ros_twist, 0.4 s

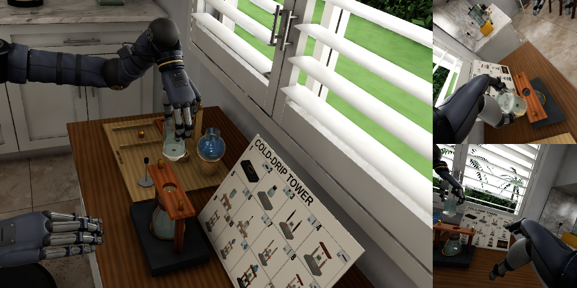R 579 -166 1040, 30 61 -73, 77 30 57, 96, tips 15 -12 123, 21 106 124, 4 106 125, -13 107 122, -28 104 102. L 613 205 1068, 1 2 -100, -75 66 0, 51, tips 15 -14 124, 24 -80 125, 6 -80 125, -10 -42 56, -22 -42 51. Base. Camera 916 -548 1562, -21 81 -55, 94 31 10

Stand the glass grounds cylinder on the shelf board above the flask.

right_twist: {linear: {x: 0.000, y: 0.000, z: 0.000}, angular: {x: 0.00, y: 0.00, z: 0.00}}
right_gripper: {position: 0.096}
right_thumb: {thumb_x: 0.000, thumb_y: 0.000, thumb_z: 0.000}
right_index: {index_x: 0.000, index_y: 0.000, index_z: 0.000}
right_middle: {middle_x: 0.000, middle_y: 0.000, middle_z: 0.000}
right_ring: {ring_x: 0.000, ring_y: 0.000, ring_z: 0.000}
right_little: {little_x: 0.000, little_y: 0.000, little_z: 0.000}
left_twist: {linear: {x: 0.035, y: -0.124, z: -0.055}, angular: {x: -0.01, y: -0.01, z: 0.02}}
left_gripper: {position: 0.037}
left_thumb: {thumb_x: 0.000, thumb_y: 0.000, thumb_z: 0.000}
left_index: {index_x: 0.000, index_y: 0.000, index_z: 0.000}
left_middle: {middle_x: 0.000, middle_y: 0.000, middle_z: 0.000}
left_ring: {ring_x: 0.000, ring_y: 0.000, ring_z: 0.000}
left_little: {little_x: 0.000, little_y: 0.000, little_z: 0.000}
cmd_vel: {linear: {x: 0.000, y: 0.000}, angular: {z: 0.000}}
